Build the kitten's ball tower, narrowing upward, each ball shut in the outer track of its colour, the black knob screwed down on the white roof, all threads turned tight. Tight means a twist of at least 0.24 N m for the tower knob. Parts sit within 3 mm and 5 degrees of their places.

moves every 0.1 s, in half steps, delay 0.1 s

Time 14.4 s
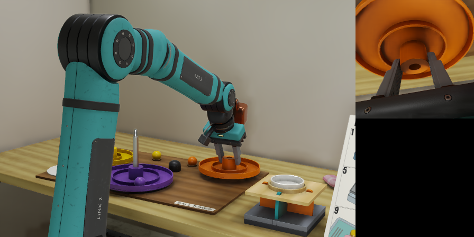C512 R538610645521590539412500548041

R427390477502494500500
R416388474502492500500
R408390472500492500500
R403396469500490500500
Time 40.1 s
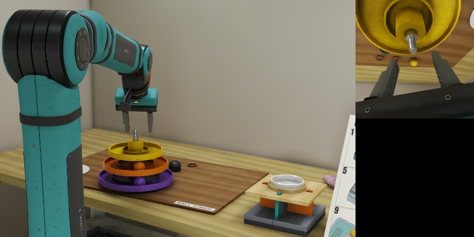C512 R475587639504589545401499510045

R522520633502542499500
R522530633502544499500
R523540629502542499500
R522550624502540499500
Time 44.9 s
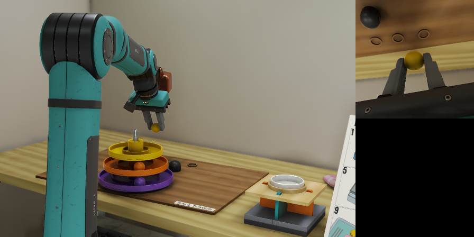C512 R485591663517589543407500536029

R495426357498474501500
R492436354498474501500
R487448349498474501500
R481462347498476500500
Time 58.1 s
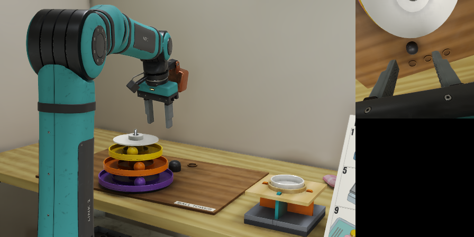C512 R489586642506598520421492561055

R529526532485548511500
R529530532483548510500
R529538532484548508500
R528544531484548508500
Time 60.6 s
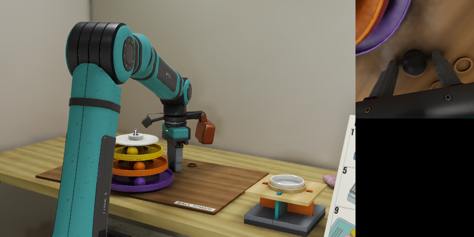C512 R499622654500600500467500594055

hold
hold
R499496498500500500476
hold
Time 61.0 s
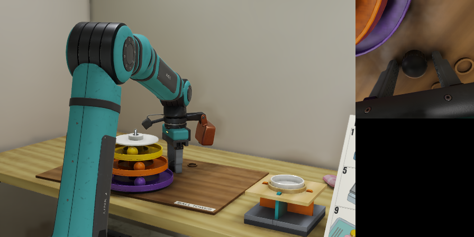C512 R499622654500600500467500594047

hold
hold
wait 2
R499478496
R497458493500496500500
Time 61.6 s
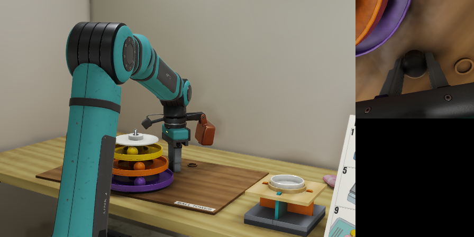C512 R499622654500600500467500594035

R494426490500486500500
R489404485500472500500
R486392480500460500500
R483390477500454500500
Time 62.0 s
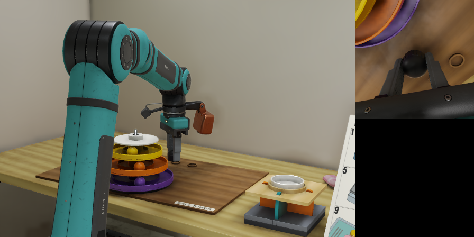C512 R497610652500600500456500590035

R481396477500450500500
R479402475500448500500
R477410474500448502500
R476414472500448502500
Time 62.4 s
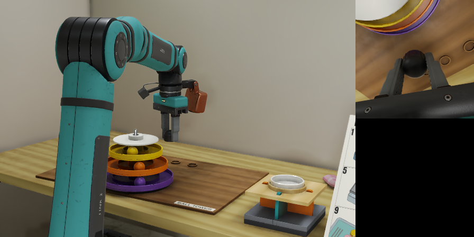C512 R495595649500600500434500575035

R474416469500448502500
R471420466500448500500
R467424459502448500500
R458430451502448500500
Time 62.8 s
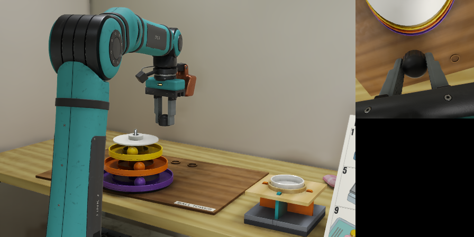C512 R490582644500600500415500553035

R448450440500448500500
R438470432500450500500
R431498426500452502500
R430516424500458502500
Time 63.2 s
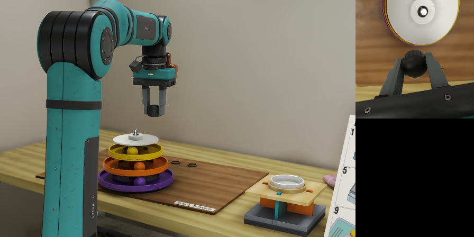C512 R482577635500600500404500528035

R438522432500470502500
R449518445500482500500
R470508464
hold
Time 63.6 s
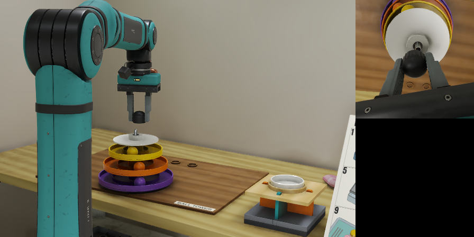C512 R473580626500600500401500515035

R494498490
hold
hold
hold
R499508498
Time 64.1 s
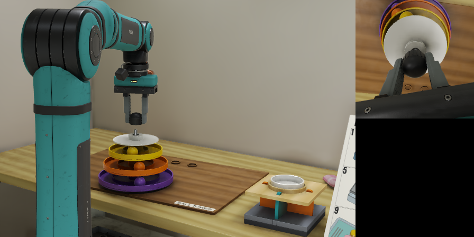C512 R472580625500600500401500515035

R498516500
R498522500
R499520498
R499516498
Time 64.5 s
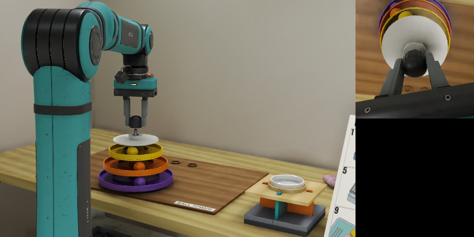C512 R472583625500600500401500515035

R499512496
R499512498
R499512498
hold
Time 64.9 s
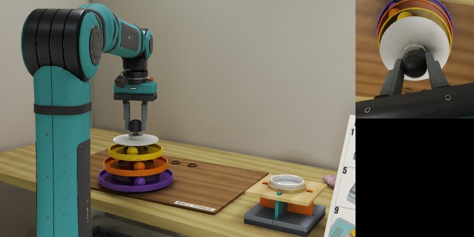C512 R472586625500600500401500515035

R500504498
hold
hold
R501500496500546500500
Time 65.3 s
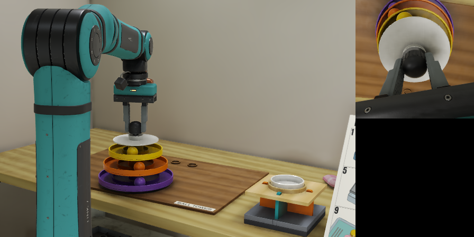C512 R472586625500600500401500515035

R501500496500592500500
R501500496500630500500
R501500496500646500500
R501500496500652500500
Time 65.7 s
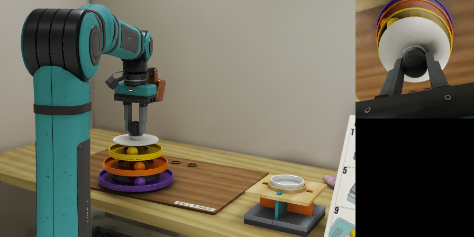C512 R472586625500600500423500564035

R501500496500656500500
R501500496500656500500
R501500496500656500500
R501500496500656500500
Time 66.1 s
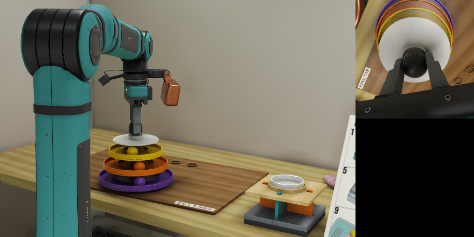C512 R472586625500600500495500600035

R501500496500656500500
R501500496498656500500
R501500496498656500500
R501500496498656500500
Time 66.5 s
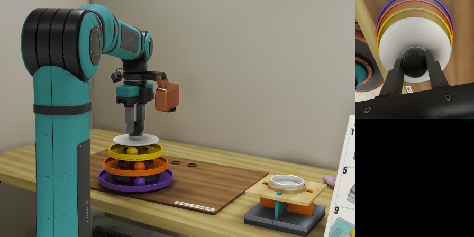C512 R472586625500600500570500571035

R501500496500648500500
R501500496500610500500
hold
hold
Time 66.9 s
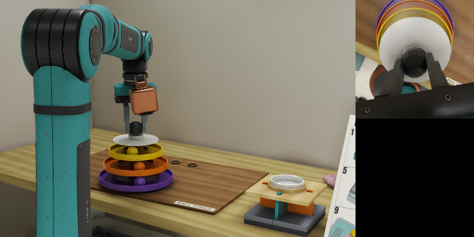C512 R472587625500600500599500515035

hold
hold
hold
R500498498
hold
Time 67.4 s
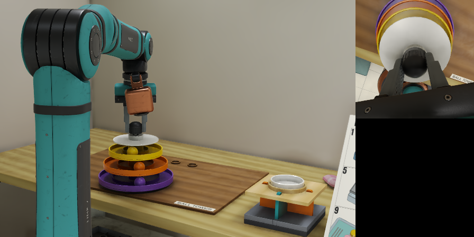C512 R472587625500600500599500511035

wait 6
R500498498500498500510
R500498498500494500500
R499498496500482500500
R499498496500444500500
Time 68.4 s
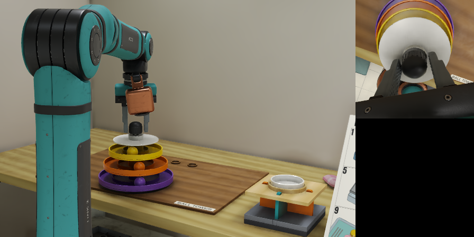C512 R472587625500600500599500513045

R499498496500404500500
R499498496500372500500
R500498498500358500500
R499496498502352500500
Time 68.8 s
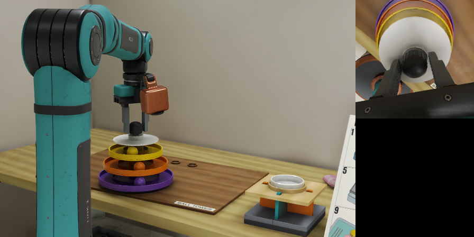C512 R472587625500600500576500565045

R500496498502350500500
R499496498502348500500
R501498496500348500500
R499498496500348500500
